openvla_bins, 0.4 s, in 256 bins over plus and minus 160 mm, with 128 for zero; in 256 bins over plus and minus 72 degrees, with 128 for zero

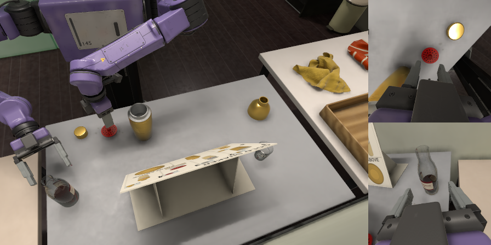R -390 144 667, 52 85 -4, -80 47 -37, 90. L -272 -14 788, -4 56 83, -64 -65 41, 44. Base. Camera 738, 4 -56 -83

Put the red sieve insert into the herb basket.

128 128 128 128 128 128 245 126 132 133 128 129 129 118 128 128 128
